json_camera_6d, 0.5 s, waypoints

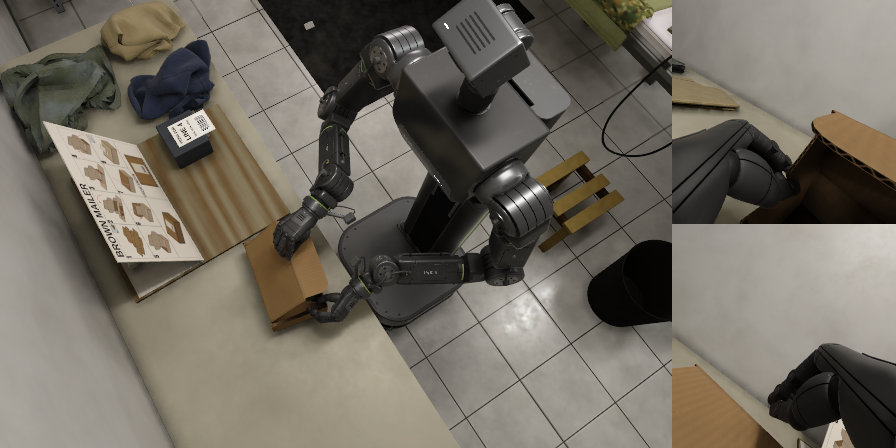R -113 73 1203, -35 78 52, -59 25 -77, 0, tips 12 35 104, 19 41 105, 4 41 105, -11 42 102, -23 44 92. L -60 207 1270, -92 8 37, 11 -88 46, 0, tips 13 -32 105, 18 -45 105, 3 -42 103, -10 -40 101, -23 -42 92. Base. Camera 2189, 3 -35 -94
{"right": {"position": [-0.113, 0.073, 1.203], "rotation": [0.729, 0.579, -0.366, -0.587, 0.252, -0.770], "gripper": 0.000, "thumb": [0.012, 0.035, 0.104], "index": [0.019, 0.041, 0.105], "middle": [0.004, 0.041, 0.105], "ring": [-0.011, 0.042, 0.102], "little": [-0.023, 0.044, 0.092]}, "left": {"position": [-0.060, 0.207, 1.270], "rotation": [-0.365, -0.471, -0.803, 0.115, -0.879, 0.463], "gripper": 0.000, "thumb": [0.013, -0.032, 0.105], "index": [0.018, -0.045, 0.105], "middle": [0.003, -0.042, 0.103], "ring": [-0.010, -0.040, 0.101], "little": [-0.023, -0.042, 0.092]}, "base": [0.000, 0.000, 0.000]}

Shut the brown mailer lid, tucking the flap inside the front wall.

{"right": {"position": [-0.108, 0.069, 1.216], "rotation": [0.690, 0.617, -0.379, -0.612, 0.218, -0.760], "gripper": 0.000, "thumb": [0.012, 0.038, 0.103], "index": [0.019, 0.041, 0.105], "middle": [0.004, 0.041, 0.105], "ring": [-0.011, 0.043, 0.102], "little": [-0.023, 0.044, 0.092]}, "left": {"position": [-0.060, 0.207, 1.270], "rotation": [-0.363, -0.474, -0.802, 0.119, -0.878, 0.464], "gripper": 0.000, "thumb": [0.010, -0.042, 0.101], "index": [0.018, -0.041, 0.104], "middle": [0.003, -0.040, 0.101], "ring": [-0.010, -0.041, 0.101], "little": [-0.023, -0.041, 0.092]}, "base": [0.000, 0.000, 0.000]}
